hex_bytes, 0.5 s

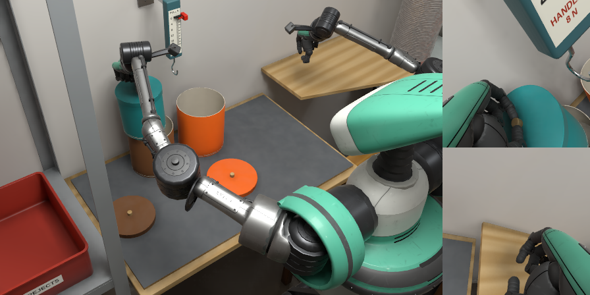R 285 849 1343, -1 100 5, -15 -5 99, 11, tips 17 29 106, 18 66 108, 6 43 74, -10 40 66, -22 39 60. L -215 804 1091, -2 100 5, 37 5 -93, 2, tips 17 -34 106, 18 -57 108, 7 -45 63, -10 -43 56, -22 -42 51. Base. Camera 1111, 2 68 73, 100 -3 0

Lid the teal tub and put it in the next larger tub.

800800800800800800E338008008008008008008008008008008008008008008008F17BC81080E81287CFFF800800800800800800800800800800800800800800800800800800
